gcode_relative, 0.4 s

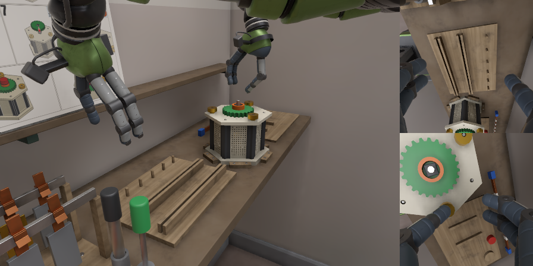R 471 -48 188, 30 8 -95, 95 -15 29, 40, tips 0 -29 146, 12 28 147, -12 28 147. L 474 402 202, -3 -21 -98, 99 -14 0, 99, tips 0 59 146, 12 -58 147, -12 -57 147. Base. Camera 102 666 351, 55 -75 -36, -81 -58 -3

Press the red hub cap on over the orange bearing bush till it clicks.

T1 G91 G1 X34.3 Y-81.2 Z-36.1 A-7.8 B11.8 C40.2 S40.0
T2 G91 G1 X-0.1 Y-0.4 Z0.2 A0.0 B0.0 C0.0 S99.7
